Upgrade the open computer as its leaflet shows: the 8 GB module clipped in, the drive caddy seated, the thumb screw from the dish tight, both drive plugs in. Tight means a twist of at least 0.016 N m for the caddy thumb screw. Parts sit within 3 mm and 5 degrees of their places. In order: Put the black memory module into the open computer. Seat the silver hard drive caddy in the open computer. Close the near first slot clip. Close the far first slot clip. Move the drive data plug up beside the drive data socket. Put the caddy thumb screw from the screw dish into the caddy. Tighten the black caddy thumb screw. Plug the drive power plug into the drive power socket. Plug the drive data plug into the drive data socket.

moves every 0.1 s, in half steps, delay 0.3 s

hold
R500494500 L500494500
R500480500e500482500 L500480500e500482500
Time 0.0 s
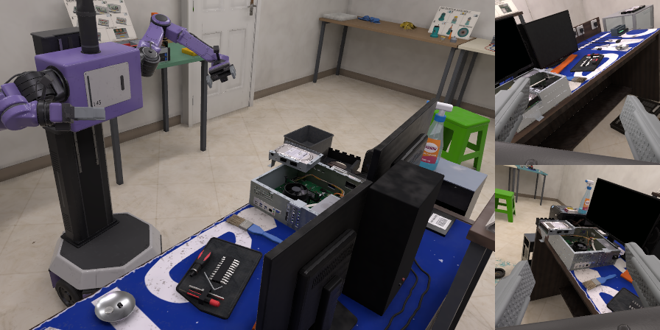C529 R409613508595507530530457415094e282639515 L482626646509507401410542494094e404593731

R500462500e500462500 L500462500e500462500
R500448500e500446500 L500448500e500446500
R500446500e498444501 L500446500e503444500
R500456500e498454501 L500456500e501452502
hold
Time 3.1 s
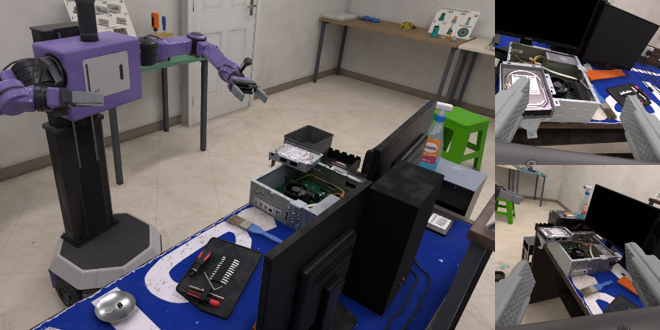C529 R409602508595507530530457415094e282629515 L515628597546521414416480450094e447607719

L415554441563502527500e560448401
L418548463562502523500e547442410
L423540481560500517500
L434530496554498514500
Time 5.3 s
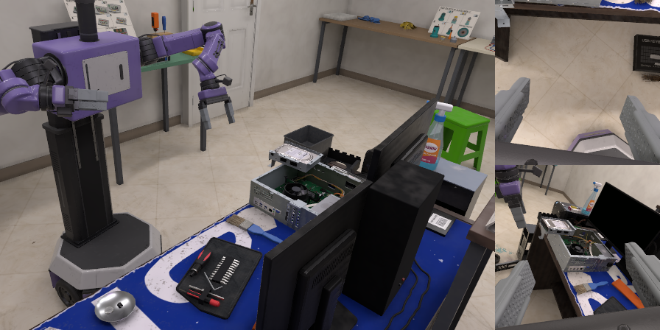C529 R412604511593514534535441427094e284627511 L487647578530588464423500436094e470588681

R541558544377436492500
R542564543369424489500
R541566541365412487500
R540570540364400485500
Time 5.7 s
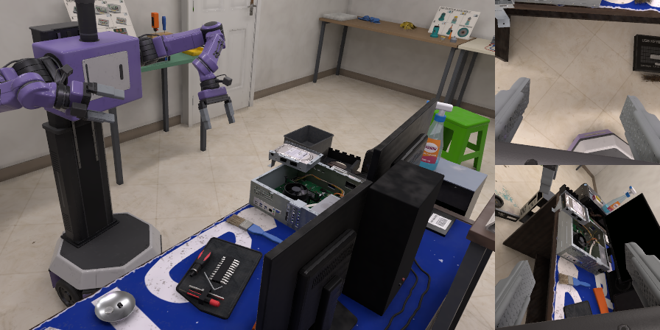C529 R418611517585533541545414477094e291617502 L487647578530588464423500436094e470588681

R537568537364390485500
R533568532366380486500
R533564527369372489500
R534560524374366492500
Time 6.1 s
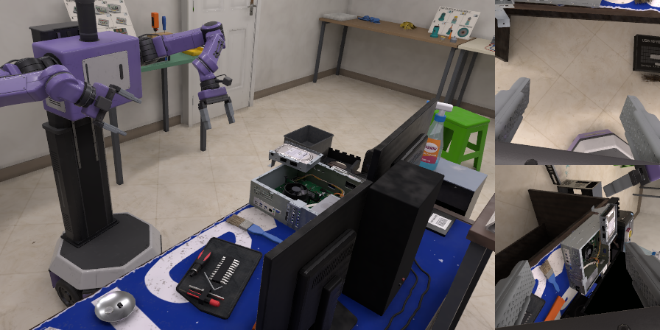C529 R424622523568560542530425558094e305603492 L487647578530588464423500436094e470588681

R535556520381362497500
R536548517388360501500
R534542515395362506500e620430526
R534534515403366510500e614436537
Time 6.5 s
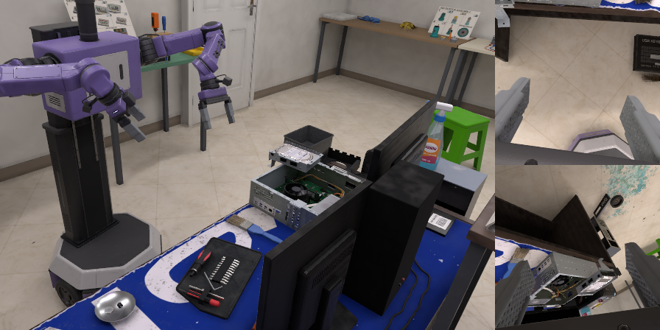C529 R430632528547584528469486594094e324589488 L487647578530588464423500436094e470588681

R533528514412374515500e605442542
R531524515421384518500e597452546
R531518515428394520500e587460546
R529514515438406519500e576466545
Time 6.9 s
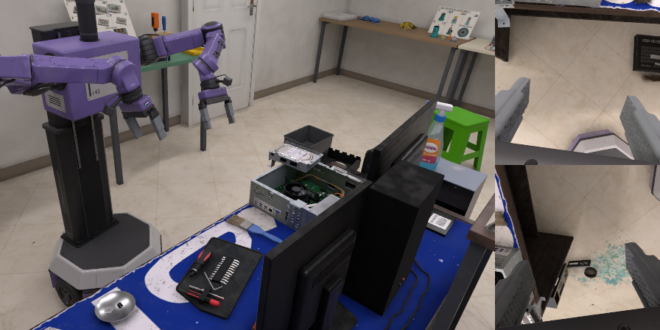C529 R436640531532595503413528539094e344578491 L487647578530588464423500436094e470588681

R526510515446420517500
R522506513456436517500
R516506510466450513500
R511502506477466510500
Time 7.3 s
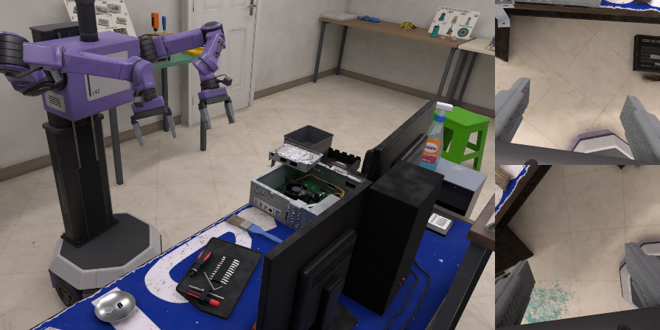C529 R440643533527595483405522476094e359571498 L487647578530588464423500436094e470588681

R507502505485480505500
hold
hold
hold
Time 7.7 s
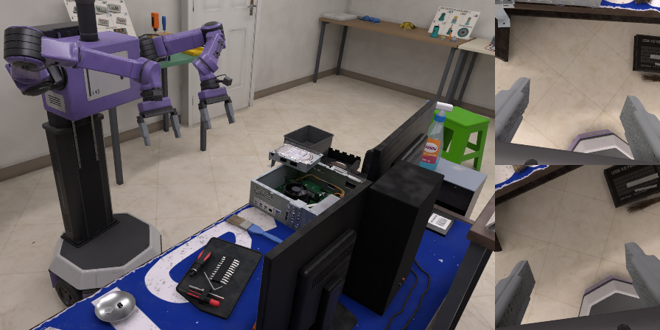C529 R444644535527591469421503439094e366568503 L487647578530588464423500436094e470588681

B500500501
B500500509
B500500524
L500500503 B500500542
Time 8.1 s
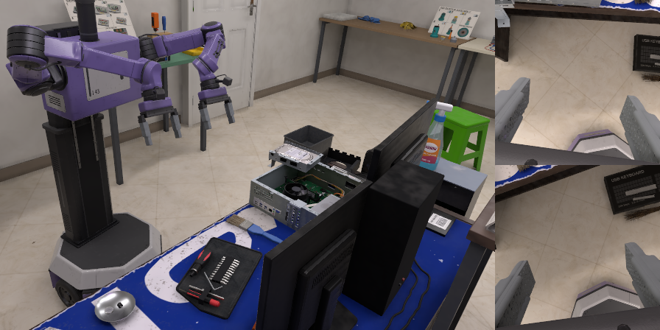C529 R444644535527590467423500436094e367568504 L487647578530588464423500436094e470588681

L502500506 B500500557
R502498506 B500500567
B500500571
B500500571
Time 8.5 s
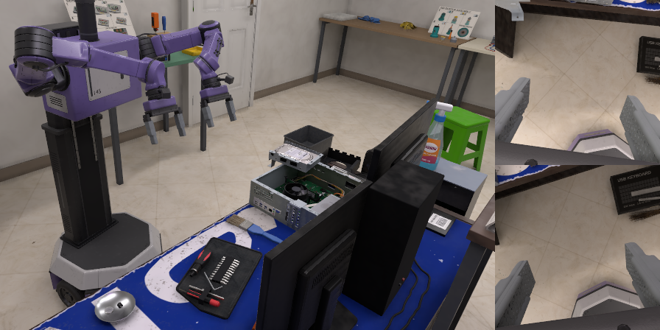C529 R448644539529591469426500433094e374568505 L488647583532588465426500433094e466588688

R500500500 L498498501 B500500565
B500500555
B500500541
R499500496 L499500496 B500500525
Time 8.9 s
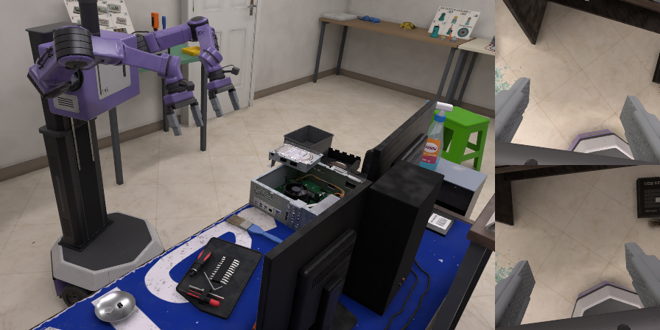C529 R463644561535591475442500419094e396568511 L493647614539588472442500419094e450588709

B502500509
R498500494 L500500494 B507500500
B516500498
L505502496501500502500 B526500499
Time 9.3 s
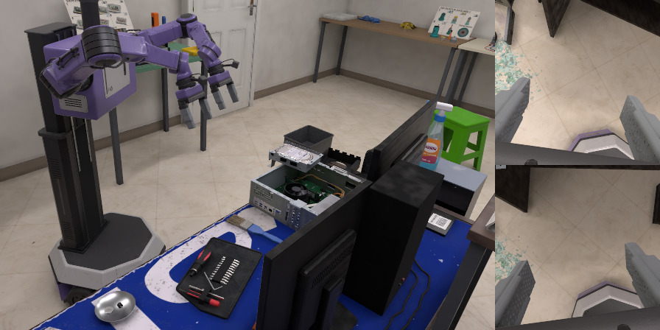C529 R469644576537591480453500412094e410568517 L492647632542588477453500412094e437588721

L506504500 B536500499
B544500499
B551500500
B558500500
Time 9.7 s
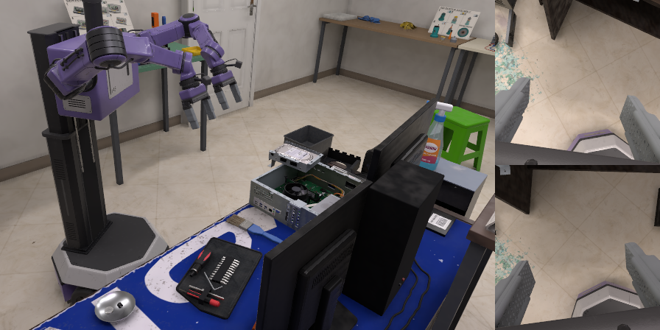C529 R474644574538590480453500412094e415568516 L497646630542588478453500412094e444588719

B563500500
B568500500
B571500500
B574500500
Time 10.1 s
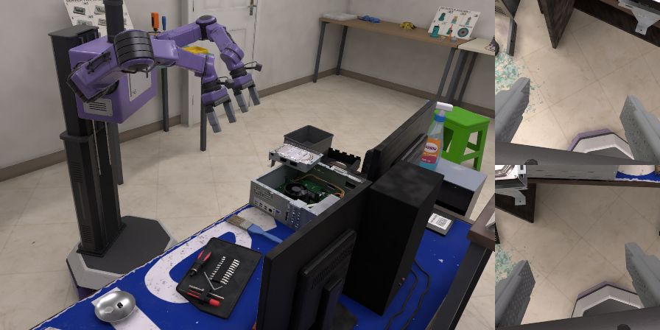C529 R495644570538590480453500412094e435568512 L518646626541588478453500412094e464588715

B574500500
B573500500
B571500500
B568500500
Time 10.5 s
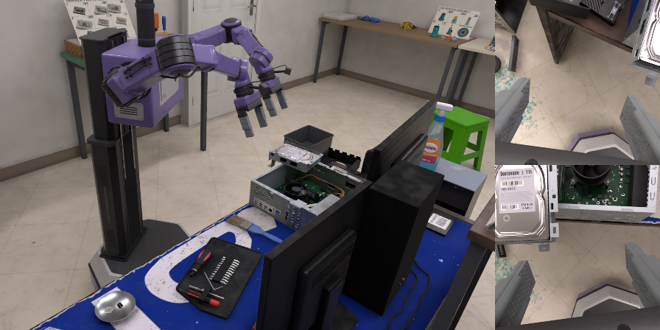C529 R523644565538591480453500412094e463568507 L547647621541588478453500412094e492588710

B564500500
B558500500
B552500500
B544500500
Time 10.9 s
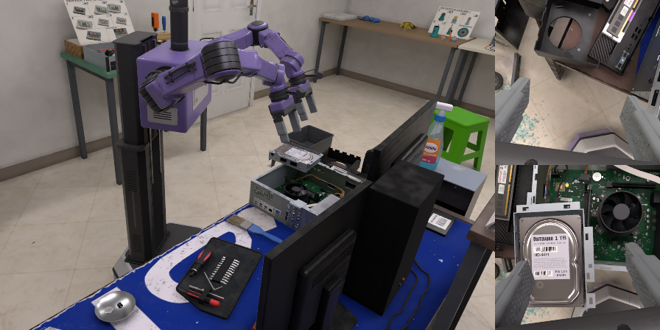C529 R553644560537591480453500412094e492568502 L576647616541588478453500412094e521588705

B536500500
B526500500
B517500500
B508500499
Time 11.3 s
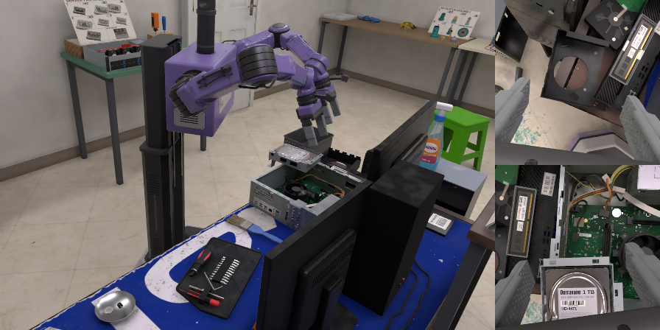C529 R574645556537591480453500412094e514568498 L598647612541588478453500412094e543588701

B502500491
B499500475
R497498497 L499498496 B499500456
B500500442
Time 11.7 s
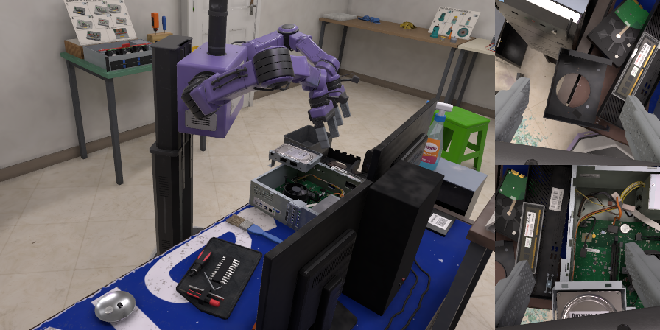C529 R582645555537591480453500412094e522568496 L605647610541588478453500412094e551588700

B500500437
B500500441
B500500454
B500500472
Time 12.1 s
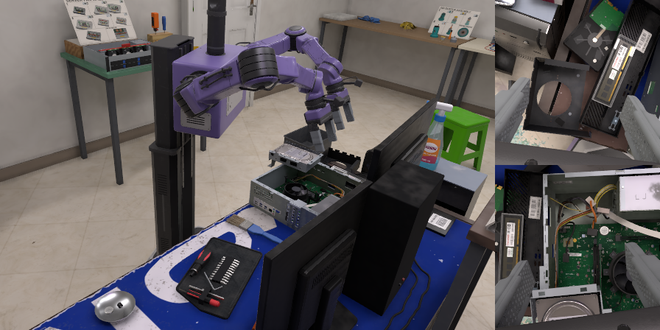C529 R577644546536590477445500416094e510568491 L605647599539588474445500416094e561588690

L500500504
R502500503
L500500504
R501500502
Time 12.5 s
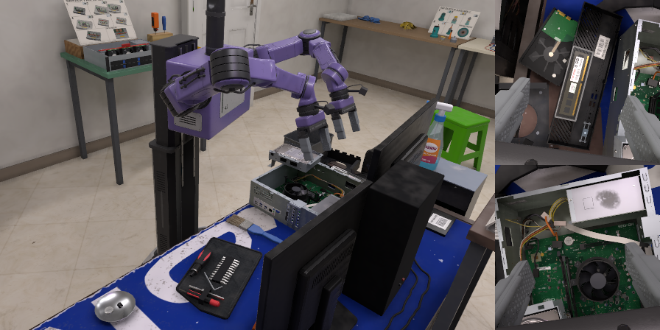C529 R567644528532591472433500426094e495568486 L603647576535588469433500426094e573588676

hold
hold
hold
E500501
